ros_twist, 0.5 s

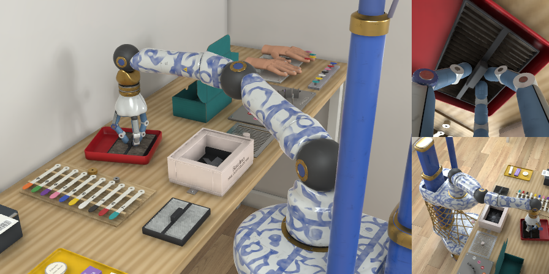R 680 -67 36, 1 1 -100, -91 -42 -1, 18, tips 0 -22 146, 9 9 145, -13 10 144. Base. Camera -359 961 815, 53 -70 -47, -80 -59 -2

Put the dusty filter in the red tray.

twist: {linear: {x: 0.000, y: -0.002, z: 0.028}, angular: {x: 0.00, y: 0.00, z: 0.00}}
gripper: {position: 0.041}
thumb: {thumb_x: 0.000, thumb_y: 0.001, thumb_z: 0.000}
index: {index_x: 0.005, index_y: -0.002, index_z: 0.000}
middle: {middle_x: -0.004, middle_y: 0.001, middle_z: 0.001}
cmd_vel: {linear: {x: 0.000, y: 0.000}, angular: {z: 0.000}}
